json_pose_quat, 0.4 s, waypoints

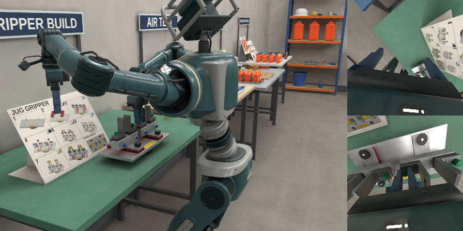R 367 -89 141, 0 0 -100, 1 -100 0, 14. L 381 383 315, 0 0 -100, 71 -71 0, 110. Base. Camera -408 1186 578, 41 -87 -27, -91 -42 0
{"right": {"position": [0.367, -0.089, 0.141], "rotation": [0.000, 1.000, 0.003, 0.002], "gripper": 0.014}, "left": {"position": [0.381, 0.383, 0.315], "rotation": [0.002, 0.924, 0.383, 0.000], "gripper": 0.110}, "base": [0.000, 0.000, 0.000]}

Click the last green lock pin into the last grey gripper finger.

{"right": {"position": [0.366, -0.089, 0.142], "rotation": [0.000, 1.000, 0.003, 0.000], "gripper": 0.000}, "left": {"position": [0.381, 0.383, 0.316]}}
